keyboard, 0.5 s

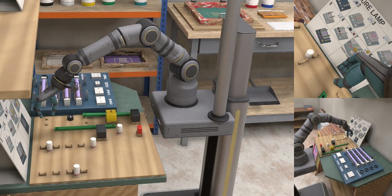R -338 867 1501, 0 100 1, -93 0 -37, 31, tips 12 18 105, 18 61 106, 4 61 105. Base. Camera 969, 2 46 89, 100 -5 0

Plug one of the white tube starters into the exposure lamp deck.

> d20 f7 s78 q2
